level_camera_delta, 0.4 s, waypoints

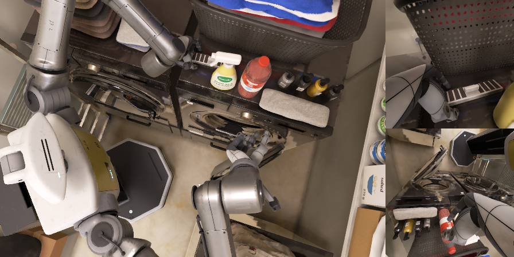R 183 728 120, 61 30 73, -50 87 6, 12, tips 15 31 134, 16 71 136, 7 47 81, -11 43 71. L 18 958 455, 47 88 -4, -18 5 -98, 36, tips 13 -15 134, 16 -86 135, 7 -47 80, -11 -44 71. Camera 2136, 0 98 19, 100 0 0

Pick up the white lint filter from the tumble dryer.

R500500500500500500499t500501500i500500499m500500501r500500499 L501502500500500500498t500497501i500502500m500500500r500500500
